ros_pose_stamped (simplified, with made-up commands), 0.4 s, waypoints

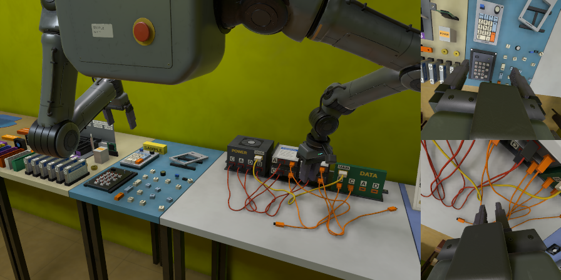R 375 -338 114, 14 11 -98, 69 -72 2, 22. L 305 350 223, 26 0 -97, 0 -100 0, 94. Base. Camera -579 -399 593, 85 37 -36, 40 -92 1
right_pose: {position: {x: 0.3754, y: -0.3379, z: 0.1141}, orientation: {x: -0.923, y: -0.373, z: -0.088, w: 0.026}}
right_gripper: {position: 0.0224}
left_pose: {position: {x: 0.3047, y: 0.3498, z: 0.2233}, orientation: {x: 0.991, y: -0.002, z: 0.130, w: 0.001}}
left_gripper: {position: 0.0940}
base: {forward: 0.0000, left: 0.0000, turn_left: 0.000}

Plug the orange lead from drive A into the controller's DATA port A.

right_pose: {position: {x: 0.3013, y: -0.3152, z: 0.1153}, orientation: {x: -0.806, y: -0.586, z: -0.068, w: 0.039}}
left_pose: {position: {x: 0.3047, y: 0.3499, z: 0.2234}, orientation: {x: 0.991, y: -0.002, z: 0.130, w: 0.001}}
base: {forward: -0.0002, left: 0.0000, turn_left: -0.001}
